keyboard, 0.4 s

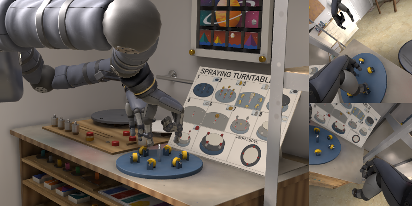R 26 309 1172, 0 100 0, 90 0 44, 36, tips 15 12 124, 15 81 125, 6 44 74, -10 40 66, -21 39 60. L -50 371 1465, 0 100 0, -42 0 91, 24, tips 15 -20 124, 15 -75 125, 6 -43 74, -10 -40 66, -22 -39 59. Base. Camera 461, 0 18 98, 100 -1 0

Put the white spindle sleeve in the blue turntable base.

L> d3 r3 w54 q16
